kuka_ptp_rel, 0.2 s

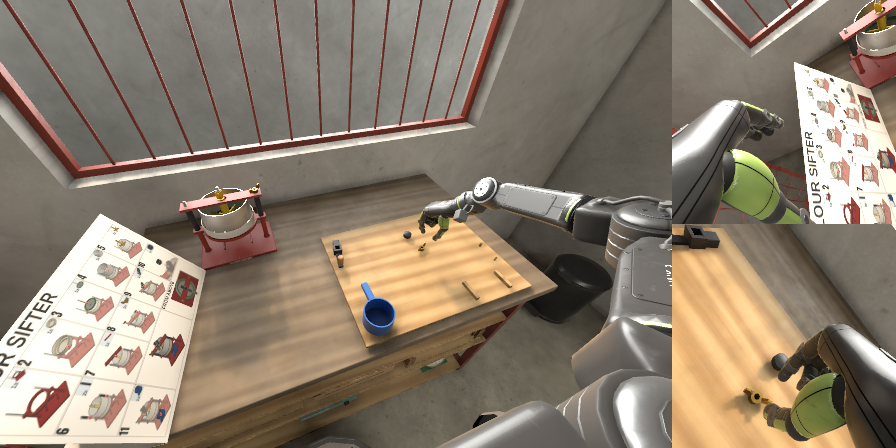R joints 86 68 -110 66 127 -38 -45, 531 -489 97, -2 1 -100, 92 40 -1, 15, tips 15 26 125, 15 68 125, 6 44 74, -9 40 66, -21 39 59. L joints 83 77 -38 125 83 -106 51, 375 343 416, 1 0 -100, -98 -17 -1, 96, tips 15 12 123, 21 -106 124, 4 -106 125, -13 -107 122, -28 -104 102. Torso joints 464. Base. Head -19 42. Camera 101 -28 640, 70 -24 -67, -33 -94 0

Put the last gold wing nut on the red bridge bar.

R: PTP_REL {A1 -5.09, A2 -1.63, A3 1.95, A4 -2.32, A5 2.84, A6 2.29, A7 -3.50}
L: PTP_REL {A1 0.01, A2 0.05, A3 0.03, A4 0.02, A5 0.04, A6 0.01, A7 0.00}
